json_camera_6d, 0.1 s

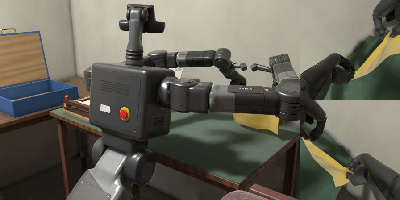R 550 17 1379, 3 95 30, 55 -27 79, 2, tips 17 42 122, 24 59 125, 7 59 125, -10 43 56, -22 41 51. L 414 -13 1502, 3 96 29, -80 19 -57, 0, tips 16 -41 123, 26 -56 126, 6 -55 125, -10 -43 56, -22 -42 51. Base. Camera 1349, -3 -96 -29
{"right": {"position": [0.550, 0.017, 1.379], "rotation": [-0.836, -0.137, 0.531, 0.547, -0.266, 0.793], "gripper": 0.002, "thumb": [0.017, 0.042, 0.122], "index": [0.024, 0.059, 0.125], "middle": [0.007, 0.059, 0.125], "ring": [-0.010, 0.043, 0.056], "little": [-0.022, 0.041, 0.051]}, "left": {"position": [0.414, -0.013, 1.502], "rotation": [0.599, 0.217, -0.770, -0.800, 0.194, -0.568], "gripper": 0.000, "thumb": [0.016, -0.041, 0.123], "index": [0.026, -0.056, 0.126], "middle": [0.006, -0.055, 0.125], "ring": [-0.010, -0.043, 0.056], "little": [-0.022, -0.042, 0.051]}, "base": [0.000, 0.000, 0.000]}

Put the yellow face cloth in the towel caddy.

{"right": {"position": [0.540, 0.001, 1.371], "rotation": [-0.837, -0.138, 0.530, 0.547, -0.264, 0.794], "gripper": 0.000, "thumb": [0.019, 0.064, 0.112], "index": [0.021, 0.044, 0.119], "middle": [0.006, 0.046, 0.118], "ring": [-0.011, 0.042, 0.056], "little": [-0.021, 0.041, 0.052]}, "left": {"position": [0.404, -0.029, 1.495], "rotation": [0.599, 0.219, -0.770, -0.800, 0.191, -0.568], "gripper": 0.000, "thumb": [0.019, -0.066, 0.111], "index": [0.021, -0.041, 0.119], "middle": [0.005, -0.043, 0.118], "ring": [-0.010, -0.043, 0.055], "little": [-0.022, -0.042, 0.051]}, "base": [0.000, 0.000, 0.000]}
